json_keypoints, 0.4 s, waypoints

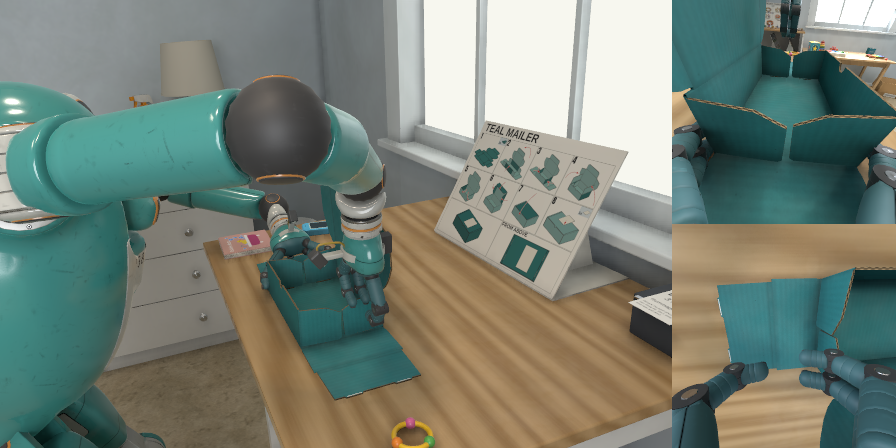R 469 -206 84, 3 12 -99, -1 99 12, 29, tips 0 -24 130, 12 22 131, -12 22 131. L 461 86 22, 2 -92 -38, -100 -3 2, 126, tips 0 88 136, 12 -81 141, -12 -81 142. Base. Camera 179 -933 524, 31 89 -34, 93 -35 -7
{"right": {"points": [465.9, -221.2, 203.4, 469.7, -230.7, 81.4, 469.3, -182.2, 87.4], "thumb": [0.0, -23.6, 129.6], "index": [11.5, 22.4, 130.9], "middle": [-11.5, 22.3, 131.0]}, "left": {"points": [458.0, 197.3, 68.3, 387.8, 84.1, 23.7, 533.8, 88.9, 20.9], "thumb": [0.0, 88.0, 136.2], "index": [11.5, -81.2, 140.5], "middle": [-11.5, -80.6, 141.6]}, "base": [0.0, 0.0, 0.000]}

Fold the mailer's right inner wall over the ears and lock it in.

{"right": {"points": [460.5, -300.4, 162.4, 462.0, -308.9, 40.2, 461.8, -260.5, 46.6], "thumb": [0.0, -23.7, 130.1], "index": [11.5, 22.7, 131.0], "middle": [-11.5, 22.4, 130.9]}, "left": {"points": [457.4, 197.4, 66.4, 386.7, 84.3, 22.0, 532.7, 88.8, 18.8], "thumb": [0.0, 75.5, 142.4], "index": [11.5, -76.2, 142.5], "middle": [-11.5, -54.7, 149.6]}, "base": [-0.1, 0.0, 0.000]}
